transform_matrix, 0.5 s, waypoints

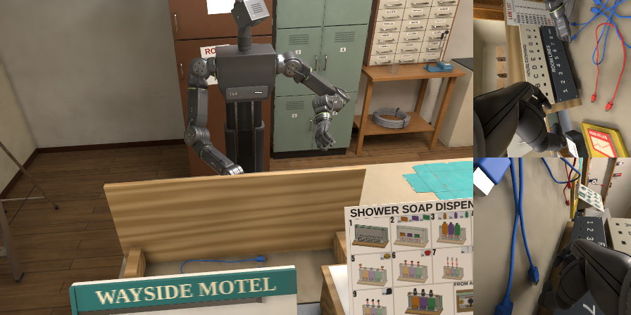R 627 -28 37, 71 -17 -68, 23 97 0, 16, tips 14 19 90, 14 59 91, 6 36 62, -8 34 55, -18 33 50. L 469 306 247, 56 46 -68, -64 77 0, 16, tips 14 -20 91, 14 -60 91, 6 -36 62, -8 -34 55, -18 -33 50. Base. Camera 1678 -137 1019, -84 4 -54, 7 100 -4
right matrix: -0.666 0.230 0.710 0.627 0.156 0.973 -0.169 -0.028 -0.730 -0.002 -0.684 0.037; gripper: 0.016; thumb: 0.014 0.019 0.090; index: 0.014 0.059 0.091; middle: 0.006 0.036 0.062; ring: -0.008 0.034 0.055; little: -0.018 0.033 0.050
left matrix: -0.526 -0.637 0.563 0.469 -0.437 0.771 0.463 0.306 -0.729 -0.002 -0.685 0.247; gripper: 0.016; thumb: 0.014 -0.020 0.091; index: 0.014 -0.060 0.091; middle: 0.006 -0.036 0.062; ring: -0.008 -0.034 0.055; little: -0.018 -0.033 0.050
base: 0.000 0.000 0.000

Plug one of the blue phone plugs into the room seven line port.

right matrix: -0.666 0.230 0.710 0.636 0.156 0.973 -0.169 -0.030 -0.730 -0.002 -0.684 0.002; middle: 0.006 0.036 0.061; little: -0.017 0.033 0.049
left matrix: -0.527 -0.637 0.563 0.469 -0.437 0.771 0.463 0.306 -0.729 -0.002 -0.685 0.247; little: -0.018 -0.033 0.049
